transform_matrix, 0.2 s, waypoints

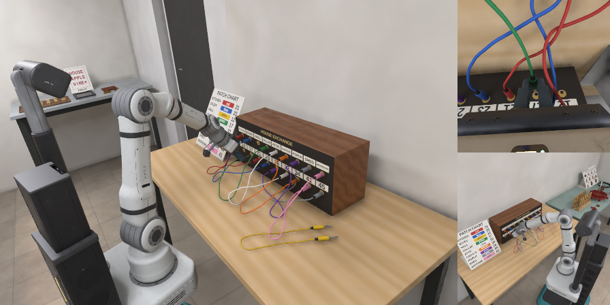R 581 41 85, 55 -14 -82, 25 97 0, 12. Base. Camera -279 -789 682, 63 65 -43, 68 -72 -11
matrix: -0.797 0.248 0.551 0.581 0.205 0.969 -0.140 0.041 -0.569 0.001 -0.823 0.085; gripper: 0.012
base: 0.000 0.000 0.000

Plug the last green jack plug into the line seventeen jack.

matrix: -0.792 0.257 0.553 0.589 0.208 0.966 -0.151 0.041 -0.574 -0.005 -0.819 0.084; gripper: 0.000
